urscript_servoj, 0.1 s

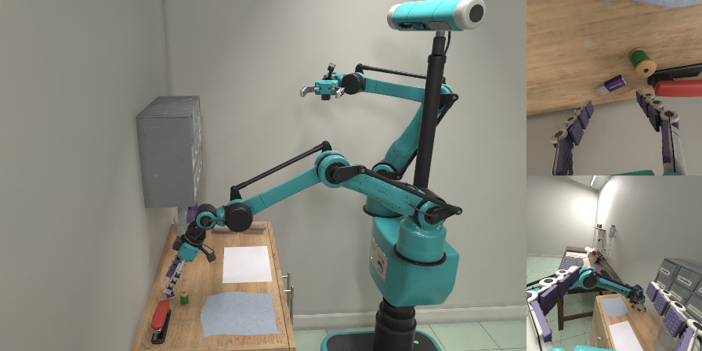R joints 38 -26 84 86 105 90, 344 -108 1401, 38 92 -7, 92 -38 -1, 116. L joints 2 65 115 -1 60 2, 875 219 855, 50 4 -87, -7 100 0, 81. Torso joints 123. Camera 652 1391 1620, -7 -94 -33, -100 7 0
servoj([0.6604, -0.4576, 1.4675, 1.4987, 1.8368, 1.5643]) # right
rq_move(0) # right
servoj([0.0430, 1.1371, 2.0144, -0.0189, 1.0437, 0.0305]) # left
rq_move(77) # left
set_torso([0.123])

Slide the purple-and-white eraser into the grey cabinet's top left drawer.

servoj([0.0457, 1.1527, 2.0226, -0.0022, 1.0445, -0.0028]) # left
